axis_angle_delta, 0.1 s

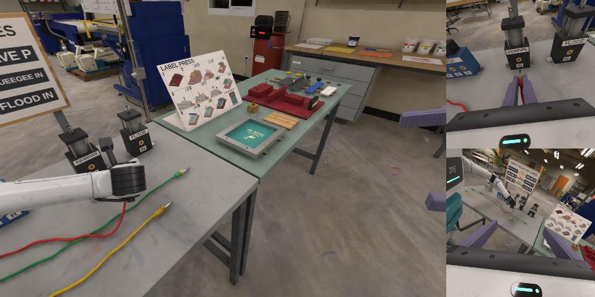R 384 -240 325, 30 90 -33, 94 -23 23, 128. L 556 389 61, 50 68 -54, 81 -59 0, 13. Base. Camera 157 7 489, 80 6 -60, 7 -100 0

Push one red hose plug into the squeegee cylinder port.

right position: 0.0 0.0 0.0; rotation: 0.18 -0.24 -0.95 0.1
left position: 1.2 1.7 0.0; rotation: -0.08 1.00 0.00 0.5; gripper: 0.0
base: 0.0 0.0 0.0
